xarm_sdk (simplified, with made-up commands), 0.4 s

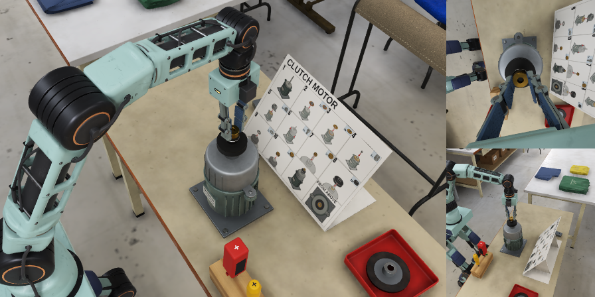R 535 56 322, 0 1 -100, 98 19 0, 29. Base. Camera 140 -520 1130, 33 52 -79, 84 -54 0
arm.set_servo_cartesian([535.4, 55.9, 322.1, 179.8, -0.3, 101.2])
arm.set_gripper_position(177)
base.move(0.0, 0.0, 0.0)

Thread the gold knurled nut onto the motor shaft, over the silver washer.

arm.set_servo_cartesian([535.8, 54.5, 321.1, 179.9, -0.3, 56.0])
arm.set_gripper_position(120)
